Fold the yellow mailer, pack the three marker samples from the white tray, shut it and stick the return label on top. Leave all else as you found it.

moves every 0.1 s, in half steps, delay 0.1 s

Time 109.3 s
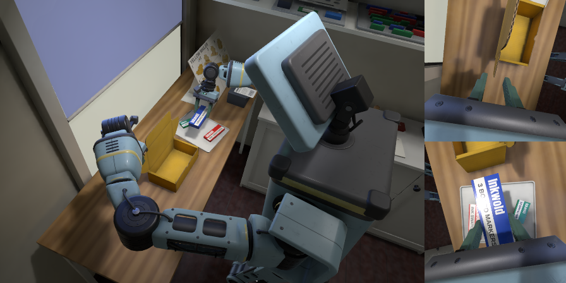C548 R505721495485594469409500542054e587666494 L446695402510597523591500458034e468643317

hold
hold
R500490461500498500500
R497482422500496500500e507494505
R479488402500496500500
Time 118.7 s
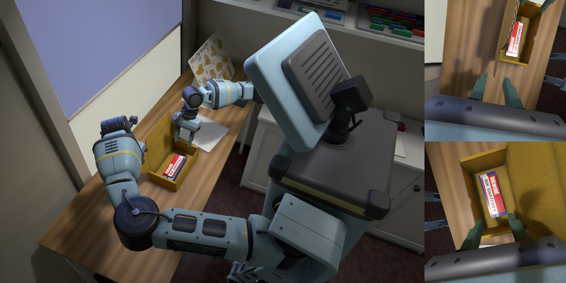C548 R486719448484594470411499545053e567669482 L446695402511597523591500458034e468643317

R556500609498512498500
R554498609500512498500
R554498609500514500500
R551500610500514500500
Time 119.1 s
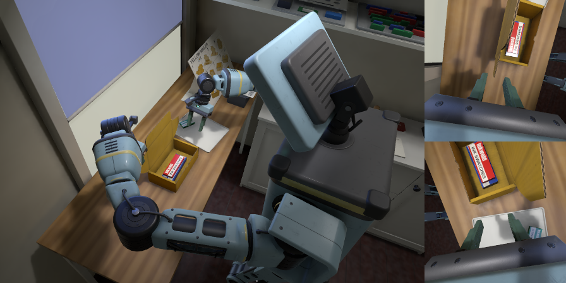C548 R499718472482594471415500553053e583667492 L446695402511597524591500458034e468643317

R543502611500516500500e547486520
R500512600500524500500e503490505
R452522586500530500500
R425528560500532498500
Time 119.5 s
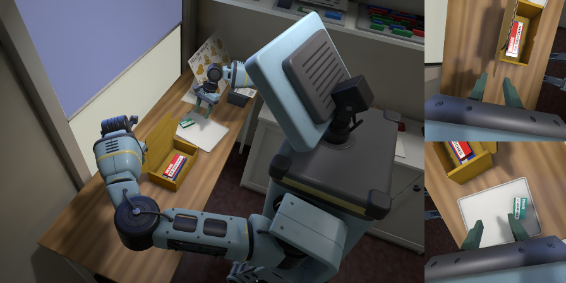C548 R503720495477594473425500566053e592665495 L447695402511597523591500458034e468643317

R414526542502530500500
R429520527502524500500
R463510513
hold
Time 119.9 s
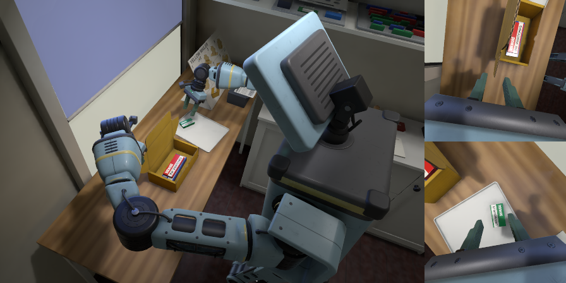C548 R488725504473594478439501579053e575666488 L446695402511597523591500458034e468643317

hold
hold
hold
hold
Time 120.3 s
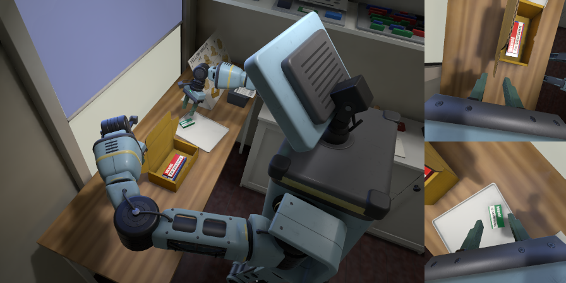C548 R488725504473594479439500579053e573666487 L446695402511597523591500458034e468643317

R498502498
hold
hold
hold
R507542504500506500500
